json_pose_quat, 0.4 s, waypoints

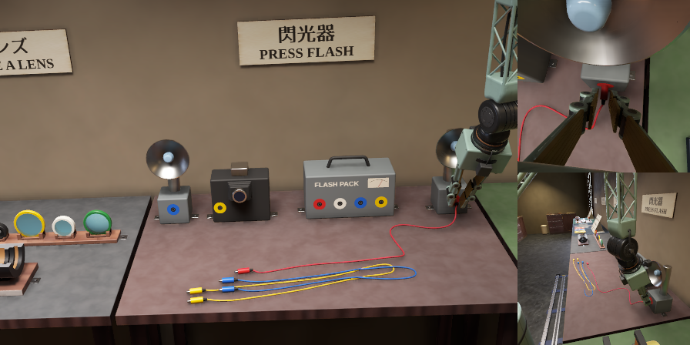R 123 -656 71, 14 -42 -90, -99 0 -15, 23. Camera 642 1063 962, 2 -91 -42, -100 -1 -4
{"arm": {"position": [0.123, -0.656, 0.071], "rotation": [0.100, 0.676, -0.701, 0.206], "gripper": 0.023}}

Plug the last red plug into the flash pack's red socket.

{"arm": {"position": [0.129, -0.632, 0.086], "rotation": [0.098, 0.680, -0.697, 0.206]}}
